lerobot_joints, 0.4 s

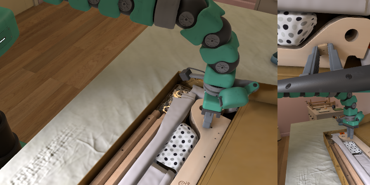R joints -26 32 10 0 2 28 -1, 770 142 817, 0 0 -100, -11 99 0, 19. Torso joints 391. Camera 791 -435 1413, -28 69 -67, 92 39 1
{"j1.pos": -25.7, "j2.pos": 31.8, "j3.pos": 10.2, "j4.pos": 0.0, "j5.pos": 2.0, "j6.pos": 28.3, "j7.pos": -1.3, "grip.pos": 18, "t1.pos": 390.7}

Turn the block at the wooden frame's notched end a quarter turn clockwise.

{"j1.pos": -28.6, "j2.pos": 32.1, "j3.pos": 12.3, "j4.pos": -1.0, "j5.pos": 2.8, "j6.pos": 29.4, "j7.pos": 31.2, "grip.pos": 13, "t1.pos": 379.1}
